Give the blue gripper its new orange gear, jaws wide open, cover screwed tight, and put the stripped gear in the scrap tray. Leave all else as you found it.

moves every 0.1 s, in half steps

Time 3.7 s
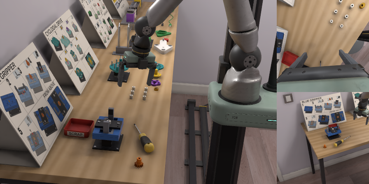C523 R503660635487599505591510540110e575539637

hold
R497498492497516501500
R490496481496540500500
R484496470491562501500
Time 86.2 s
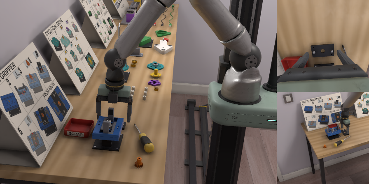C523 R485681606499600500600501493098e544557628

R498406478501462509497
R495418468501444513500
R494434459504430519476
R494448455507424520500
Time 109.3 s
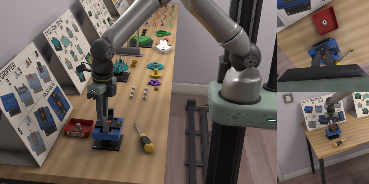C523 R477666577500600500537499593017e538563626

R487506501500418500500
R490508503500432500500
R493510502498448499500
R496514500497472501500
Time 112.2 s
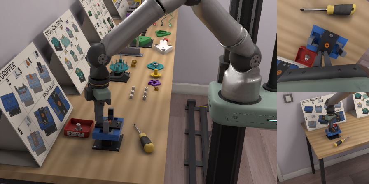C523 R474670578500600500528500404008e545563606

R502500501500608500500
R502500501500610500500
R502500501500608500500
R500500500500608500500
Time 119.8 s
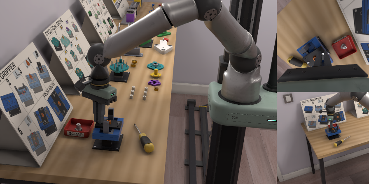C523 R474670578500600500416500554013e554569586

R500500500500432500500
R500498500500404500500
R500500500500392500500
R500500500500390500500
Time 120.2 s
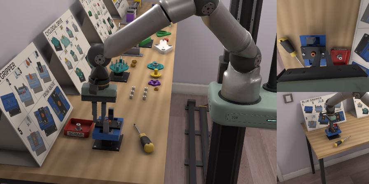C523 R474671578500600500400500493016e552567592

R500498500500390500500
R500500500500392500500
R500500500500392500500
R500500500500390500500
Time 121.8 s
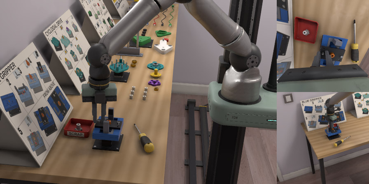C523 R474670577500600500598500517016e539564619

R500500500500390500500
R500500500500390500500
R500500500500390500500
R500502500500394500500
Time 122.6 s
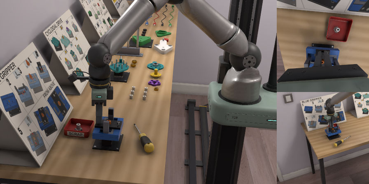C523 R474670578500600500491500600008e533568631

R500500500500544500500
R500500500500588500500
R500500500500606500500
R500500500500610500500
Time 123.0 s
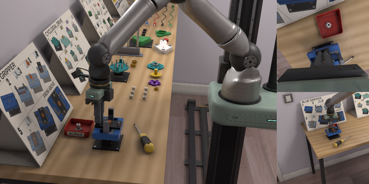C523 R474670578500600500543500590008e535566626

R500500500500610500500
R500500500500610500500
R500500500500608500500
R500500500500608500500
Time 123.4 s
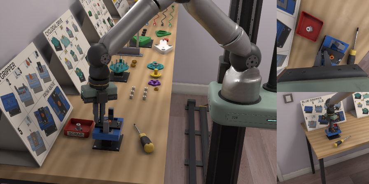C523 R474671578500600500596500528008e539564619

R500500500500610500500
R500500500500610500500
R500500500500608500500
R500500500500608500500
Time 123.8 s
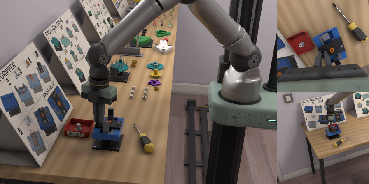C523 R474671578500600500585500448008e542563612

R500500500500610500500
R502500501501610498500
R502500501501610498500
R502500501500608500500e512502475
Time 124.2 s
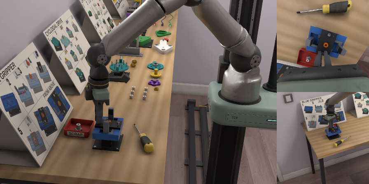C523 R474671578500600500518500402008e546563605

R502500501500608500500
R502500501500610500500
R500500500501610498500
R500502500501608498500
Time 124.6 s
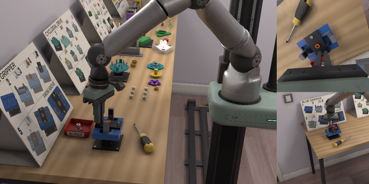C523 R474671578500600500439500421008e548565599

R501500498500608500500
R501500498502610501500
R500502500502610501500
R500502500500608500500
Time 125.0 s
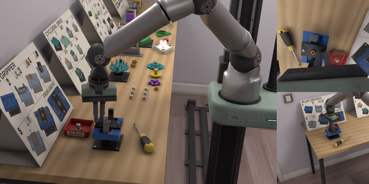C523 R474671578500600500400500492008e552567592

R500502500500608500500
R500500500500602500500
R500500500500564500500
R500500500502522501500
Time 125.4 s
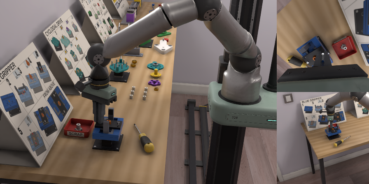C523 R474671578500600500418500557008e554570586

hold
hold
R500500500500484500510
R500500500500464500508
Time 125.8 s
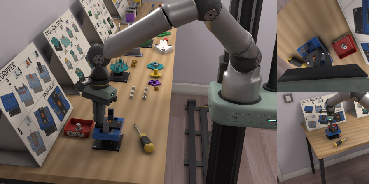C523 R474671578500600500416500554018e554570586

R500500500500432500500
R500500500498404499500
R500500500498394499500
R500500500500390500500
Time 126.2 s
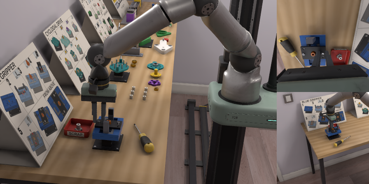C523 R474671578500600500400500493016e552567591

R501500498500390500500e484486537
R500500500500390500500
R499500502500392500500
R500500500500392500500
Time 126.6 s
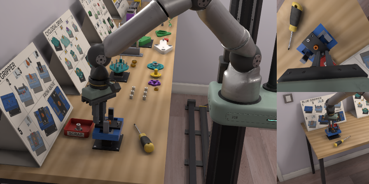C523 R474671578500600500439500421016e548564599

R500500500500392500500
R500500500498390499500
R500500500500390500500
R500500500500390500500
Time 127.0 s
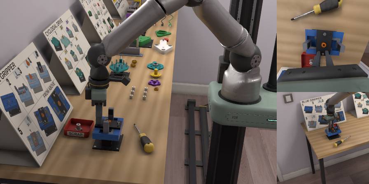C523 R474671578500600500518500402016e545563606

R501500498500390500500
R499500502500392500500
R500500500500392500500
R500500500500392500500
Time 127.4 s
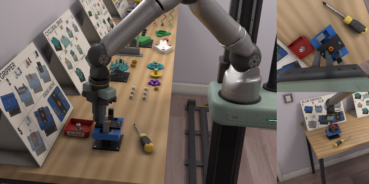C523 R474671578500600500585500447016e542563612

R500500500500390500500
R500500500500390500500
R500500500500392500500
R500500500500392500500e482508536
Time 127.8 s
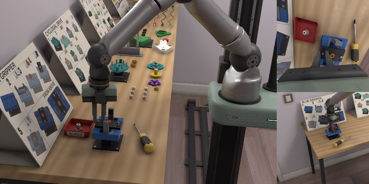C523 R474671578500600500596500527016e539564619

R500500500500390500500
R499500502500390500500
R500500500500392500500
R500500500500394500500
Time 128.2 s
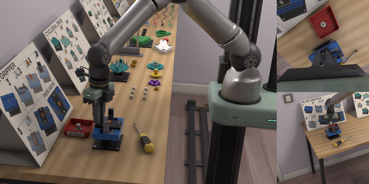C523 R474671578500600500544500590016e535566626

R500500500500406500500
R500500500500426500484
R500500500500458500500
R500500500500492500500
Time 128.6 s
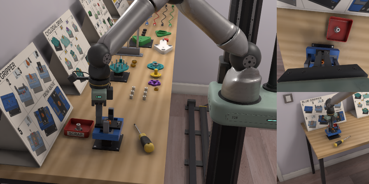C523 R474671578500600500492500600008e533567630

R500500500500544500500
R500500500500588500500
R500500500500606500500
R500500500500610500500
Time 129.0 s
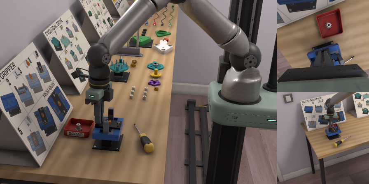C523 R474671578500600500543500590008e535566626

R500500500500610500500
R500500500500608500500
R500500500502610501500
R500500500502610501500e513496473
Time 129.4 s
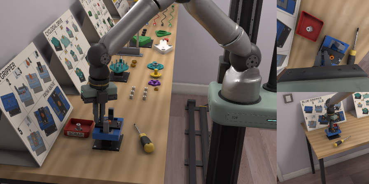C523 R474671578500600500592500538008e539564619

R500500500500610500500
R500500500500608500500
R500500500500608500500
R500500500500608500500
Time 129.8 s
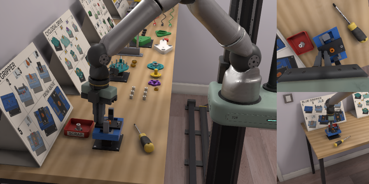C523 R474671578500600500585500448008e542563613

R500500500500610500500
R500500500500610500500
R500500500500608500500
R500500500500608500500
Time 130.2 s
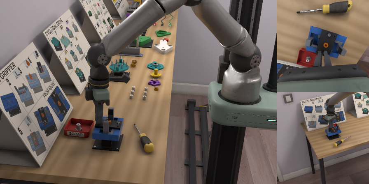C523 R474671578500600500518500402008e545563606

R500500500500610500500
R500500500500610500500
R500500500500608500500
R500500500500610500500
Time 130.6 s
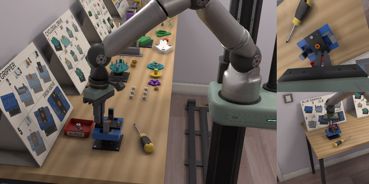C523 R474671578500600500439500420008e549565599

R500500500500610500500
R500500500500608500500
R500500500500608500500
R500500500501610498500
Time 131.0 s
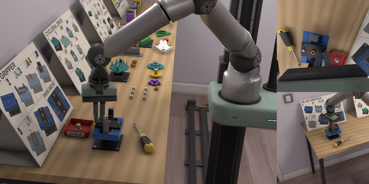C523 R474671578500600499400500492008e552567592

R500500500503610499500e511514472
R500500500502602501500
R500500500500562500500
R500500500500522500500
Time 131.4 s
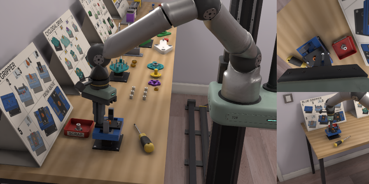C523 R474671578500600500418500557008e554570587

hold
hold
R500500500500484500510
R500500500500462500508
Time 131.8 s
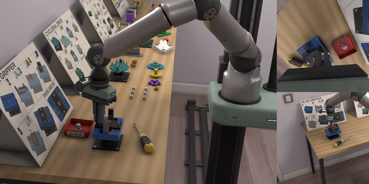C523 R474671578500600500416500555018e554569587

R500500500500432500500
R500500500500404500500
R500500500500392500500
R500500500500392500500
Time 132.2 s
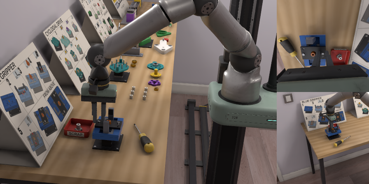C523 R474671578500600500400500492016e551567592

R500500500500392500500
R500500500498390499500
R500500500498390499500
R500500500500390500500
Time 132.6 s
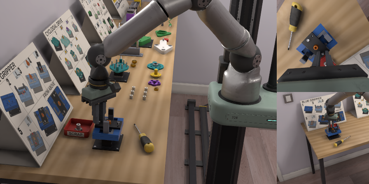C523 R474671578500600500439500421016e548565599

R500500500500392500500
R500500500500392500500
R499500502500390500500
R500500500500390500500
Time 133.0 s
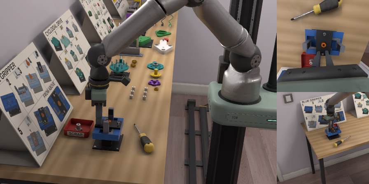C523 R474671578500600500507500400016e545563605

R500500500500390500500
R500500500500392500500
R500500500500392500500
R500500500500390500500
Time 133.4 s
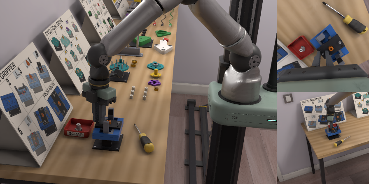C523 R474671578500600500579500438016e542563612

R500500500500390500500
R500500500500390500500e482504536
R500500500500392500500
R500500500500392500500
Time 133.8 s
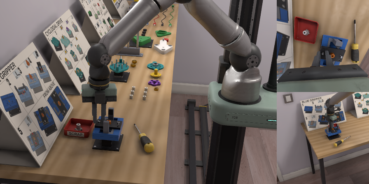C523 R474671578500600500596500527016e539564619

R500500500500390500500
R500500500500390500500
R500500500500392500500
R500500500500394500500
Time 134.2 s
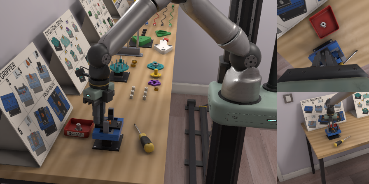C523 R474671578500600500544500590016e535566626

R500500500500406500500
R500500500500426500484
R500500500500458500500
R500500500500492500500
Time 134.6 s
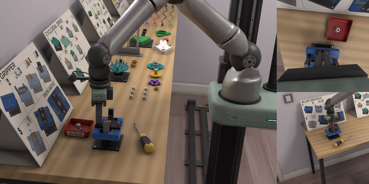C523 R474671578500600500491500600008e533567630

R500500500500544500500
R500500500500588500500
R500500500500606500500
R500500500500610500500e514492475
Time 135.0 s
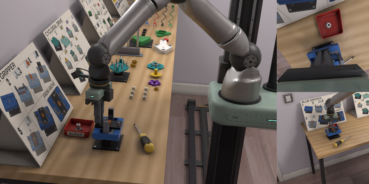C523 R474671578500600500543500590007e536566625

R500500500500610500500
R500500500500610500500
R500500500500610500500
R500500500500608500500
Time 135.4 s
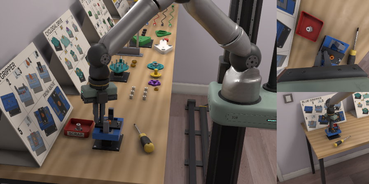C523 R474671578500600500596500528007e539564619

R500500500500608500500
R500500500502610501500
R500500500503608499500
R500500500500608500500
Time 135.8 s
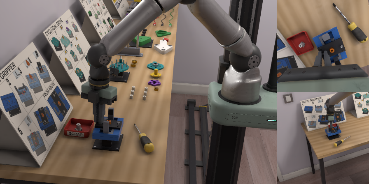C523 R474671578500600500590500457007e542563612

R500500500500610500500
R500500500500610500500
R500500500500608500500
R500500500500608500500
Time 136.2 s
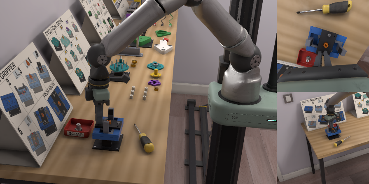C523 R474671578500600500518500402007e545564605

R500500500500610500500
R500500500500610500500e512504475
R500500500500608500500
R500500500500608500500
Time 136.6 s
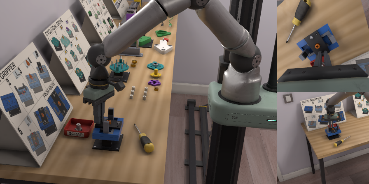C523 R474671578500600499439499421007e548565599

R500500500502610501500
R500500500503610499500
R500500500500608500500
R500500500500608500500
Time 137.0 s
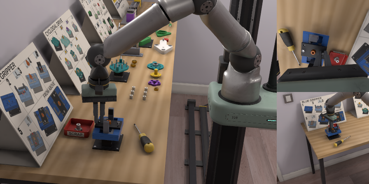C523 R474671578500600500400500492007e552567592

R500500500500610500500
R500502500500602500500
R500502500502562501500
R500502500502522501500
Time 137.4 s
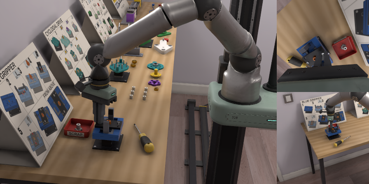C523 R474671578500600500418500557007e554570586

hold
hold
R500502500500482500510
R500502500500462500509
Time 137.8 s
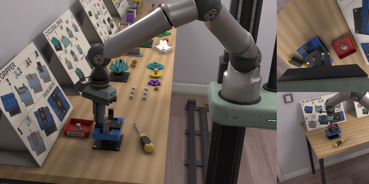C523 R474671578500600500416500554017e554570586

R500502500500432500500
R500500500500406500500
R500500500500394500500
R500500500500390500500
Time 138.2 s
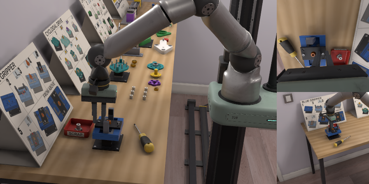C523 R474671577500600500400500503016e552567591

R500500500500390500500
R500500500501390498500
R500498500501390498500
R500500500498392499500
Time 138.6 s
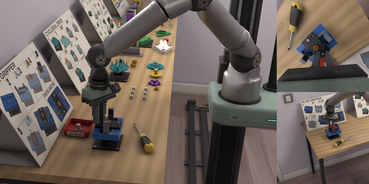C523 R474671578500600500439500421016e549565598

R500500500498392499500
R500500500500392500500e484492537
R500498500500390500500
R499498502500390500500
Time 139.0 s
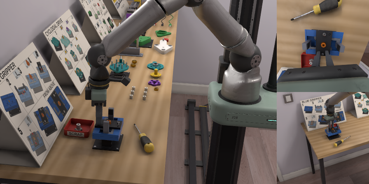C523 R474671577500600500507500400016e545563606

R500500500500390500500
R500500500500390500500
R500500500500392500500
R500500500500392500500
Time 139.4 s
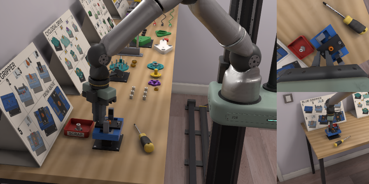C523 R474671578500600500585500447016e542563612

R500502500500390500500
R500502500500390500500
R500500500500392500500
R500498500500392500500
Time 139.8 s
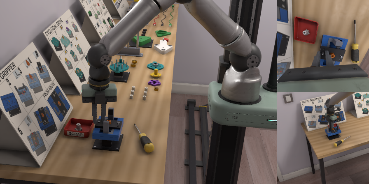C523 R474671578500600500596500527016e539564619

R500500500500390500500
R500500500500390500500
R500500500500392500500e482512536
R500500500500394500500
